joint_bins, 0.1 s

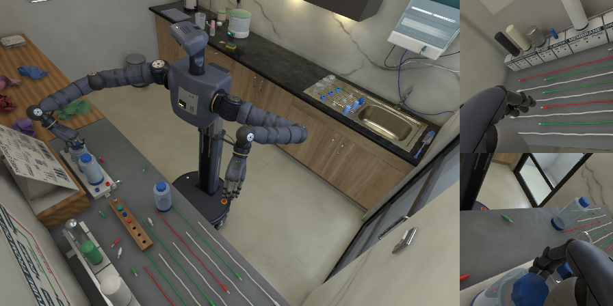R joints 78 47 -79 50 117 -101 -111, 556 -370 1066, 0 0 -100, -43 90 1, 43, tips 15 16 125, 23 75 126, 6 75 126, -10 41 66, -21 39 59. L joints 106 107 -85 137 74 -83 49, 359 429 1211, 0 0 -100, -94 -34 0, 96, tips 15 12 123, 21 -106 124, 4 -106 125, -13 -107 122, -28 -104 102. Torso joints 830. Base. Camera 915 702 2079, -60 -31 -74, -56 82 11

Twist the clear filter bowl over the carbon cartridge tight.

131 136 120 138 137 142 144 76 129 129 128 128 130 128 128 131 128 128 128 128 128 128 128 129 127 129 128 129 127 128 255 128 128 128 128 128 128 128 128 128 128 128 128 128 128 128 127 128 128 128
